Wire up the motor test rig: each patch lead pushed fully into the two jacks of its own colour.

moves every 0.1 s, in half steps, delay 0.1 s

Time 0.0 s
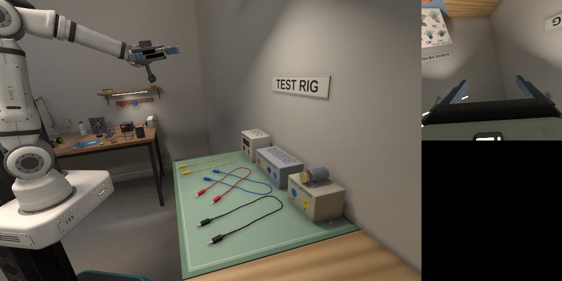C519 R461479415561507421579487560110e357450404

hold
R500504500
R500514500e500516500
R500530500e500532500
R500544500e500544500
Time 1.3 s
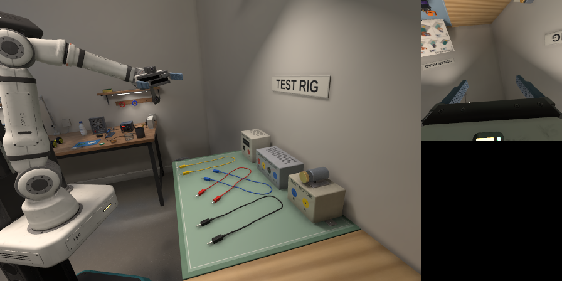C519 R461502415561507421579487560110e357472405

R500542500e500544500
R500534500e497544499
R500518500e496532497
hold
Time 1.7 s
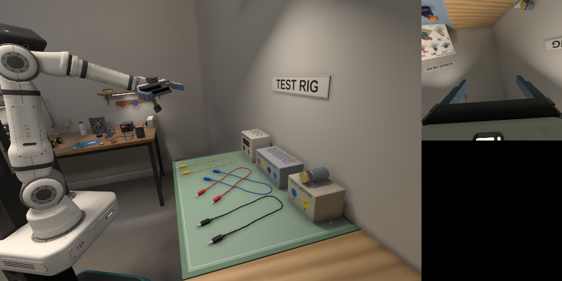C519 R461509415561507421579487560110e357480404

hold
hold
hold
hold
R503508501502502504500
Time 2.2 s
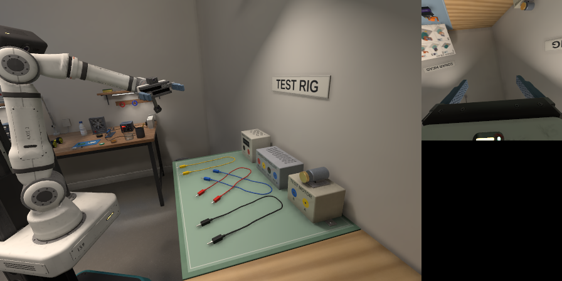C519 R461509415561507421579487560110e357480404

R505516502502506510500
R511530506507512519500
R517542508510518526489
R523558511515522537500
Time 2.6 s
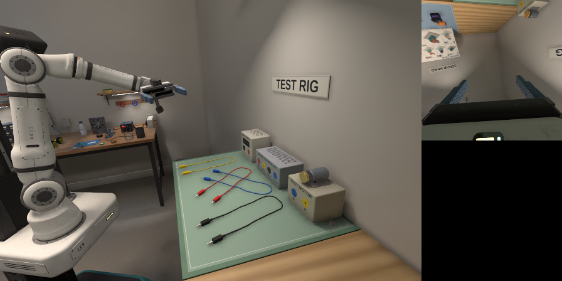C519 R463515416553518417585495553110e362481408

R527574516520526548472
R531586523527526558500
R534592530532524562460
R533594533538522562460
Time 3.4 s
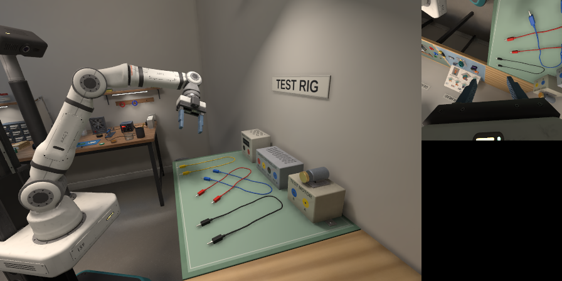C519 R476551430489576436578546542058e400500424

R536592549560502547470
R537592551564498543500
R537590551566496537500
R540592552571494533500
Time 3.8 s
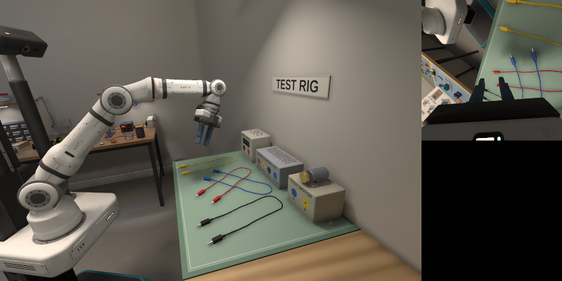C519 R484569441462589473562546564028e419517423

R540592552571492528500
R539584546569492520500
R537576540563492512500
R531562532553494508500
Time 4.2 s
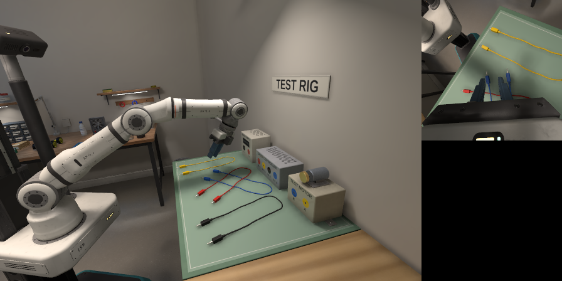C519 R492587450448584513551519584028e433534419

R523548525542496505500
R515532517528498502500
R508516507515500499500
R504508505506500499500
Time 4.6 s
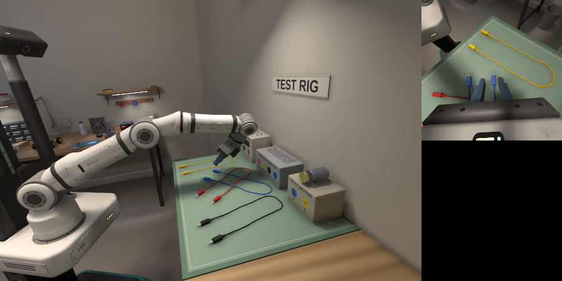C519 R496594454445578529549502587028e437543416

R501504502504500500500
hold
hold
hold
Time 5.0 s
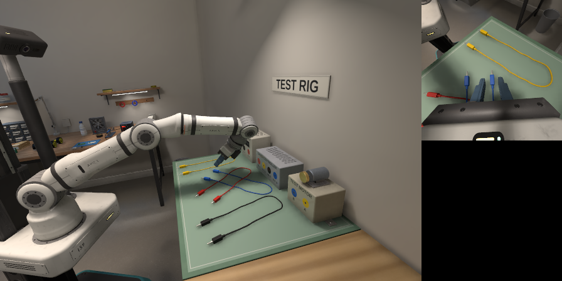C519 R496595454445578531549500587028e438543416

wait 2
R497504504
R494510505
R488520508500502500500
R486530507500504500500
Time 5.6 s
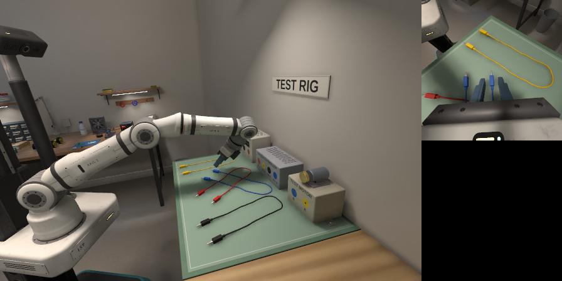C519 R495597455445578531550500587028e437541416

R487536506
R491536504
R495528503
R496518502
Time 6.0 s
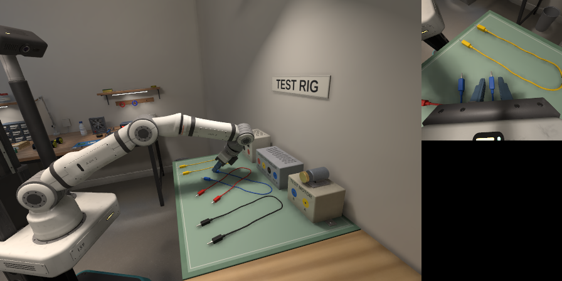C519 R493604456446578532551500586028e436540417

R498508501
hold
hold
R500498500500500500472
hold
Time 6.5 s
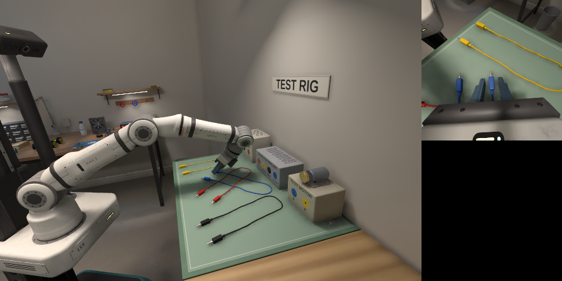C519 R492605456446578532551500586028e436540417

R500500500
hold
hold
hold
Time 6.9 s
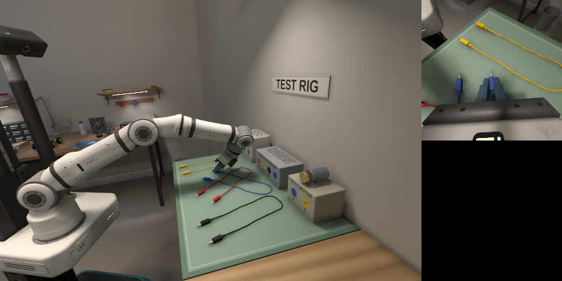C519 R492605456446578532551500586011e436540417

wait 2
R499488498
R502472495500502500500
R508448483500510500500
R514434469500522500500
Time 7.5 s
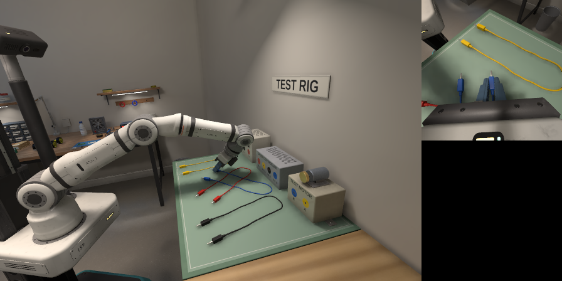C519 R493601456446578533552500586011e435538415

R523434450500544500500
R530444437500564500500
R536460430500576500500
R537474429500578500500
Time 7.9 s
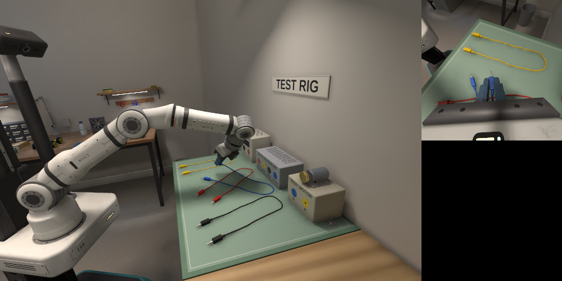C519 R498589445461578549578500562011e430524404

R539486428502578499500
R540490426502578499500
R539494424500578500500
R539494424500578500500
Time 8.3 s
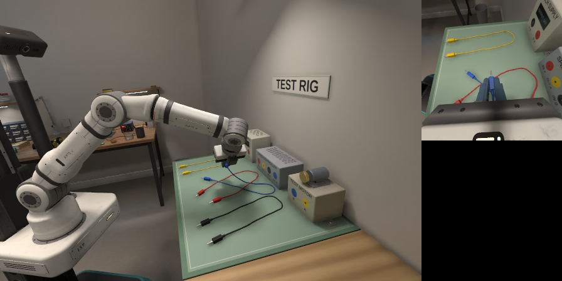C519 R506586430493577564599500511011e421512393

R541498423500578500500
R542500420499578498500
R541502419499578498500
R540502417499578498500
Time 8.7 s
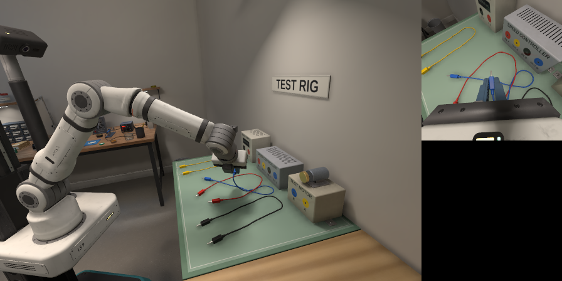C519 R515586414528577558590500456011e413505388

R543506418499578498500
R547512416499578498500
R556524418499576498500
R567534422499568498500
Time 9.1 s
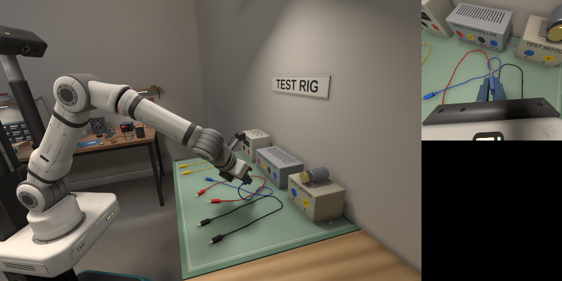C519 R525588396555576534552500415011e410503387

R576536446499546498500
R577528475499524498500
R558516497
R536506505
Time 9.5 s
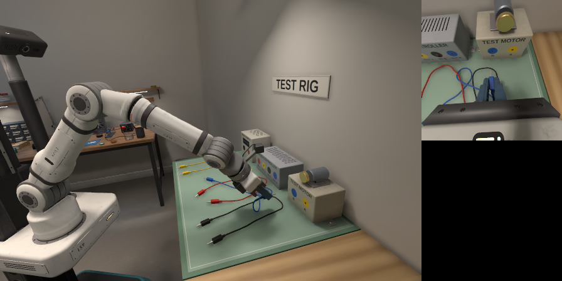C519 R540594387563576517525500403011e420512387

R517498503
R508500503500500500500
hold
R501500502
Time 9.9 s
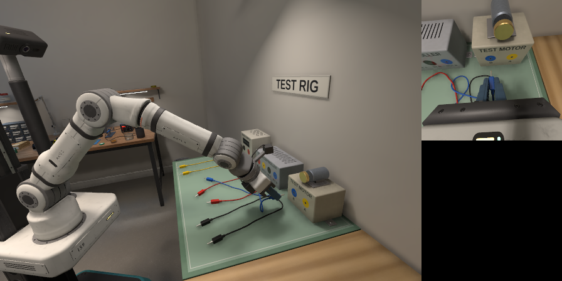C519 R543595388563576517525500403011e421514387

hold
hold
hold
hold
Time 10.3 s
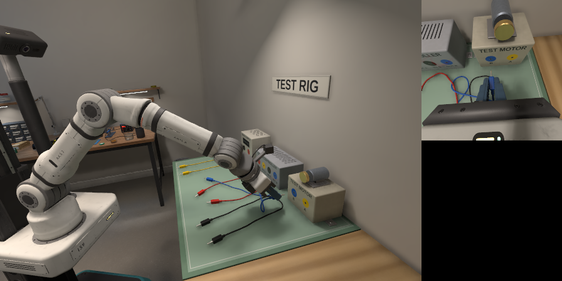C519 R543595388563576517525500403011e422514387

hold
R504498500
R510498502
R518500505500502500500
R522500505500504500500
R522500505
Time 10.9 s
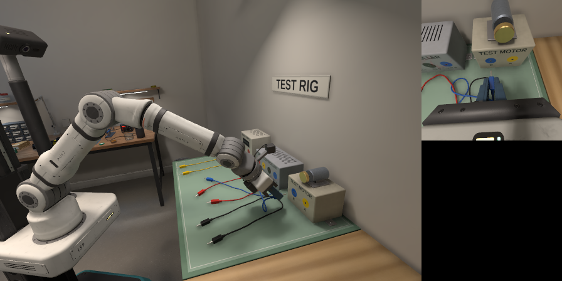C519 R546595388563576516524500403011e424516388

R520498504499502498500
R518500505
R518500505
R515498504
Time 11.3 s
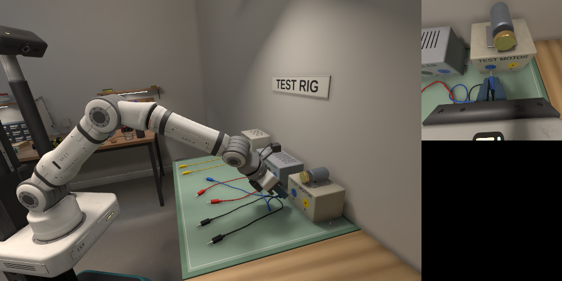C519 R550595389564576515523500403011e426519388

R512500503
R512500503
R515500504
R515498504
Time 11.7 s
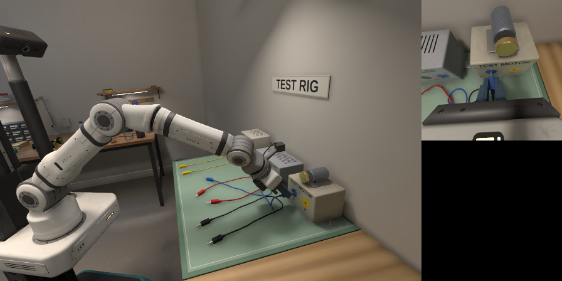C519 R553595390564576515523500403011e428522389

R515498504501500497500
R513498505
R516498506502500495500
R519500507
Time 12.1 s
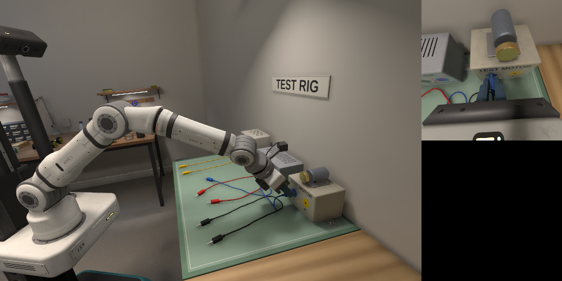C519 R555595390564576515523500403011e429524389

R519498507
R519498507500500496500
hold
hold
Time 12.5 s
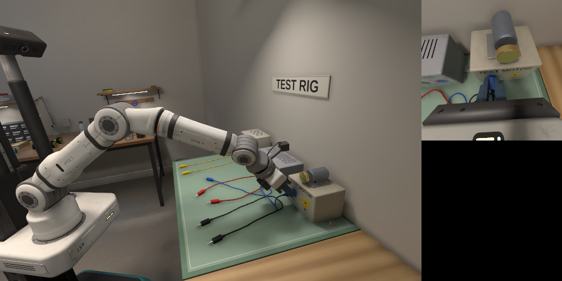C519 R555595391563576515523500403011e430524389

R511498504501502497500
R505498502
R500498500501500497500
R497498499500500500517
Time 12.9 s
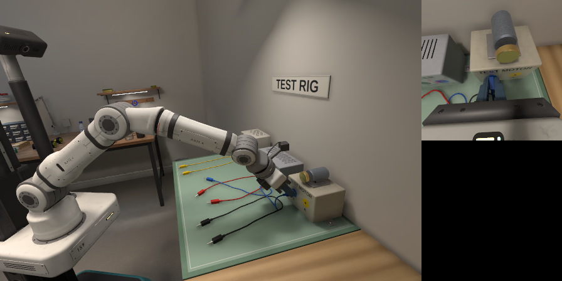C519 R555595391564576515523500403011e429524389

hold
hold
hold
hold
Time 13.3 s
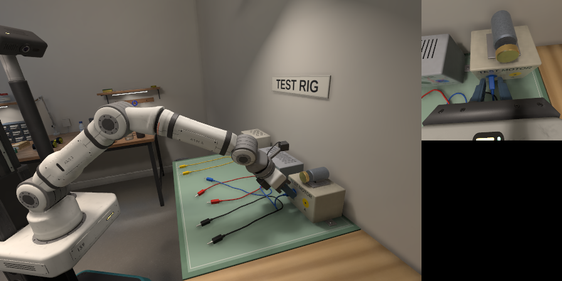C519 R555595391563576515523500403028e429523389

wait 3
R493492499
R483482497
R469466495500504500500
R457456494500512500500
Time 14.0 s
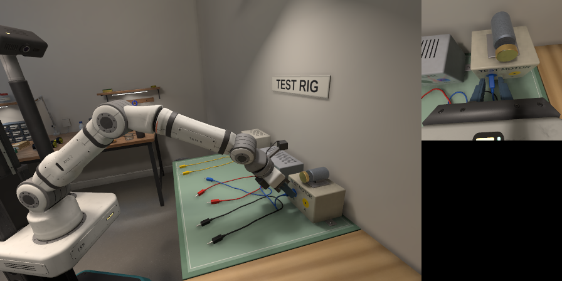C519 R553592390564576515523500403028e426519389

R454456495500528500500
R454464497500542500500
R461478503501550502500
R467484505501552502500
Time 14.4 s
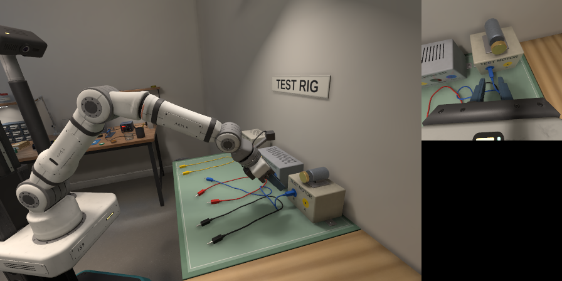C519 R543584389565576500500500400028e417509393

R469492506501556502500
R467494505498560501500
R461496507498566501500
R455496508500574500500
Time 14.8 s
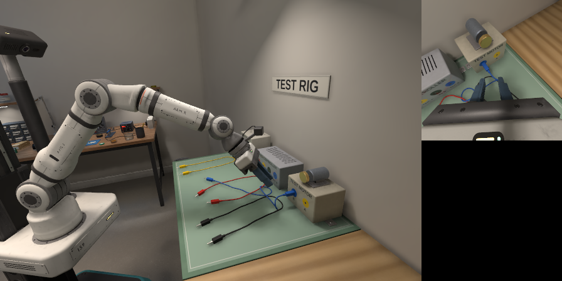C519 R536583390559577475461500408028e415506401

R451498510502578499500
R448500511500580500500
R447502514501580502500
R446504517501580502500
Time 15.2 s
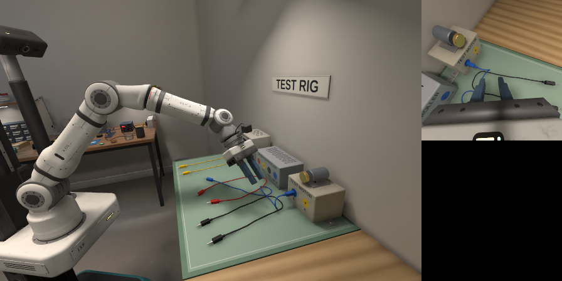C519 R526582392537577448418500442028e418511409

R445508515503580501500
R444510517502578499500
R445510519502578499500
R444512522501580502500
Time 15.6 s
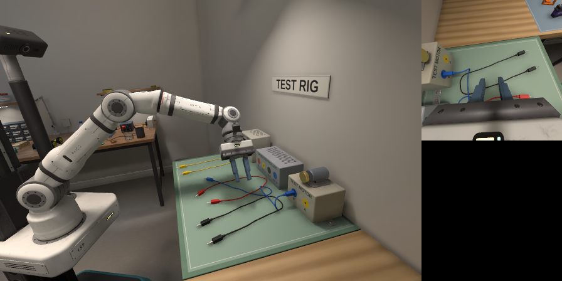C519 R515584396504577437400501495028e425520413

R445516524501578502500
R448520525503576501500
R448522525502566499500
R448528525500552500500
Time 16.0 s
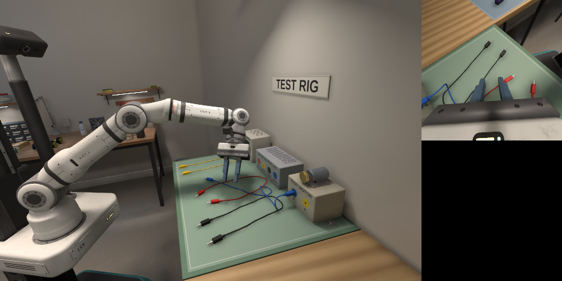C519 R504587401470578445412500548028e431529413

R456526523500536500500
R470520516
R484512508
hold
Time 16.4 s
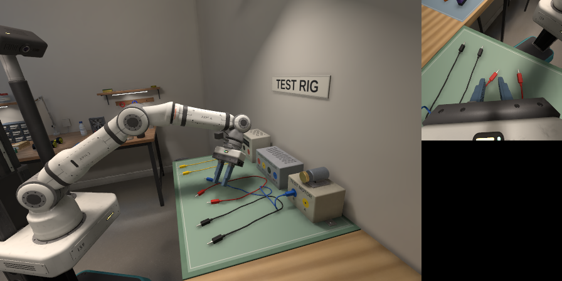C519 R496592404460578452424500565028e430528413

R496502502
hold
hold
hold
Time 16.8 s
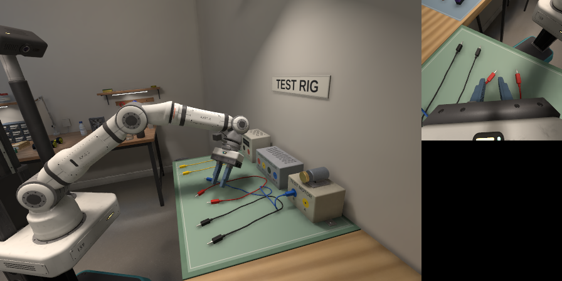C519 R495592405460578452424500565028e430527414

R500500500500502500500
hold
hold
hold
R497494495502514499500
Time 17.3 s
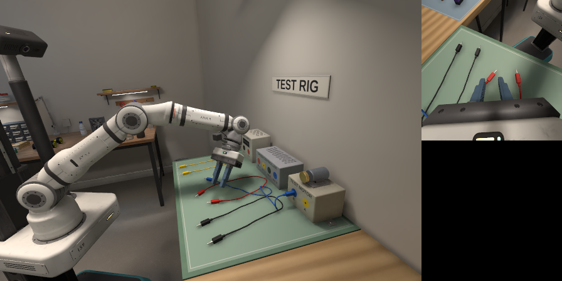C519 R495593405459578453424500565028e430528413

R496492491503534496500
R492494484505558496500
R492498484504572494500
R494502483503562496500
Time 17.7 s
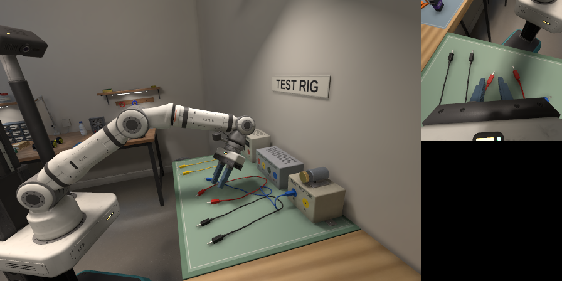C519 R494591402448581472453500588028e433531407

R497506488501542497500
R497504495501524497500
R497502499502512499500
R499500498500504500500
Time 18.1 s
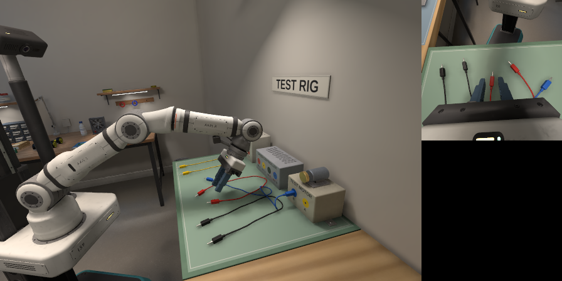C519 R493592401444582484473500596028e435532402

R500502500
hold
hold
hold
R499504498500500500503
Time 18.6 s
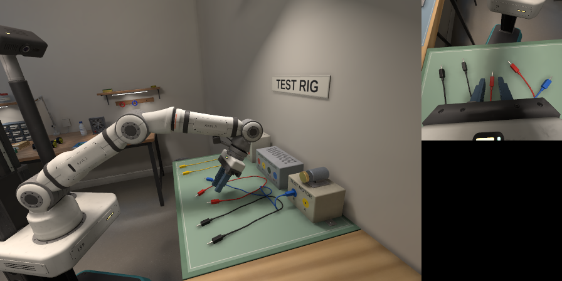C519 R494593401444581484473500596028e435532403

R498514496500502500504
R496528497
R494540496500500500500
R492544497
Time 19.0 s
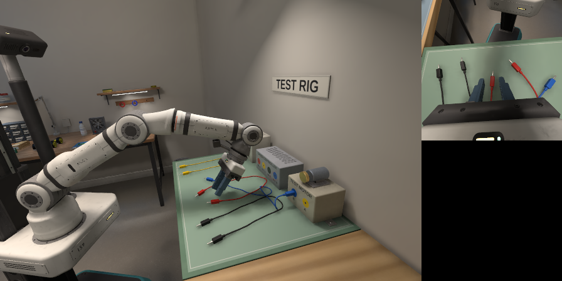C519 R493598400444581485474500596032e435533402

R492542497
R496534500
R496522500
hold
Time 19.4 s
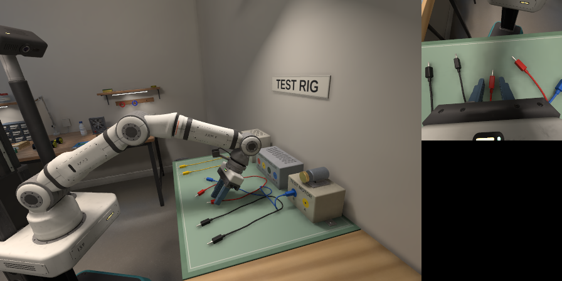C519 R492605400444581484473500596032e435534402

hold
hold
R500500500500500500468
hold
hold
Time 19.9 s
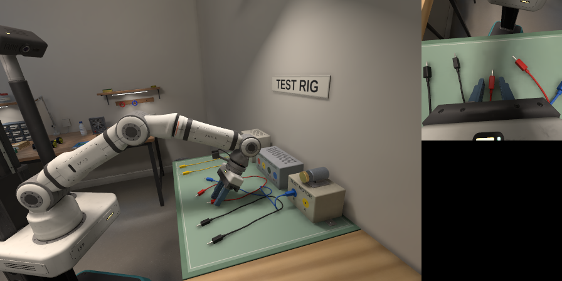C519 R492605400444581484473500596030e435533402

hold
hold
hold
hold
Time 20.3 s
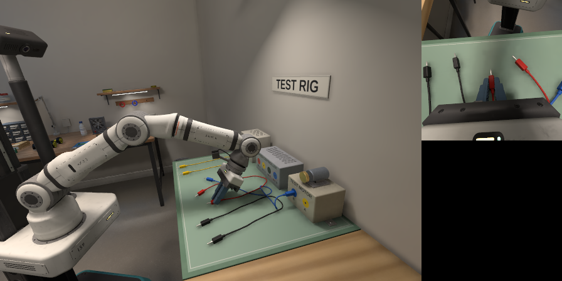C519 R492605400444581484473500596011e435533402

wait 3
R501490502
R500476504500498500500
R501456511500492500500
R503442521500482500500
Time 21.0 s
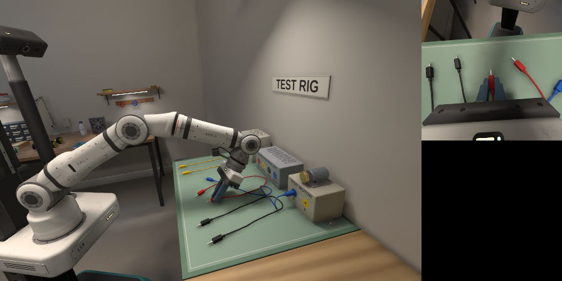C519 R492601401444581483471500596011e434532403

R506438537500462500500
R510444549500440500500
R511458552500428500500
R515472550500424500500
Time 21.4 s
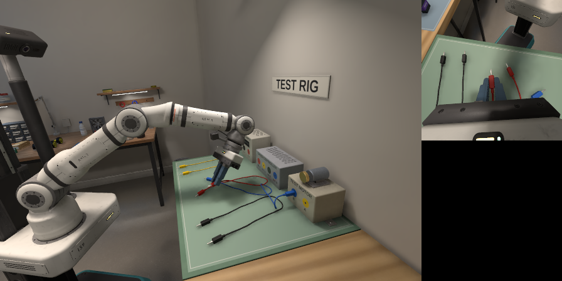C519 R493590410455582464438500578011e430527412

R517482550498422501500
R516486552498422501500
R517490554500422500500
R517492556500422500500
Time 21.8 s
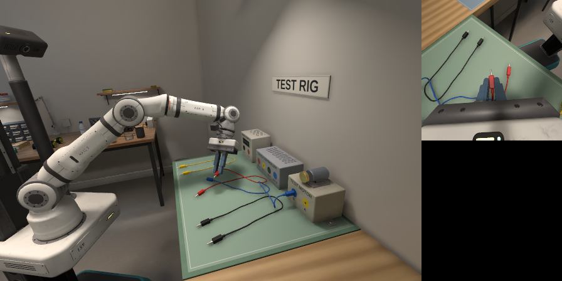C519 R497587420480581445406500533011e423520422

R518494558500422500500
R519496559500422500500
R520496561500422500500
R519498564500422500500
